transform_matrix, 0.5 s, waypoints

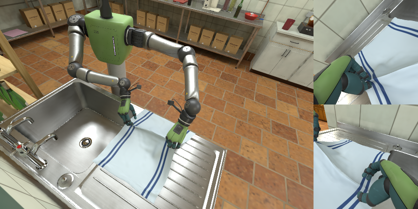R 493 330 330, 13 48 -86, 99 -9 10, 39, tips 15 20 124, 24 73 125, 7 73 125, -10 40 66, -21 40 60. L 600 567 376, 3 0 -100, -92 39 -3, 0, tips 14 -35 125, 19 -48 125, 4 -47 126, -13 -47 121, -28 -49 110. Camera 980 527 1041, -68 -10 -73, -24 97 10
right matrix: 0.031 0.990 0.134 0.493 0.870 -0.093 0.485 0.330 0.493 0.101 -0.864 0.330; gripper: 0.039; thumb: 0.015 0.020 0.124; index: 0.024 0.073 0.125; middle: 0.007 0.073 0.125; ring: -0.010 0.040 0.066; little: -0.021 0.040 0.060
left matrix: -0.392 -0.919 0.030 0.600 -0.920 0.392 -0.003 0.567 -0.010 -0.029 -1.000 0.376; gripper: 0.000; thumb: 0.014 -0.035 0.125; index: 0.019 -0.048 0.125; middle: 0.004 -0.047 0.126; ring: -0.013 -0.047 0.121; little: -0.028 -0.049 0.110

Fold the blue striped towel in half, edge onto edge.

right matrix: 0.031 0.990 0.135 0.493 0.870 -0.093 0.484 0.330 0.492 0.102 -0.864 0.330; index: 0.024 0.074 0.125; ring: -0.010 0.041 0.066; little: -0.021 0.040 0.059
left matrix: -0.392 -0.919 0.028 0.587 -0.920 0.392 -0.004 0.548 -0.008 -0.028 -1.000 0.428; thumb: 0.017 -0.057 0.118; index: 0.019 -0.038 0.121; middle: 0.004 -0.042 0.123; little: -0.027 -0.050 0.110
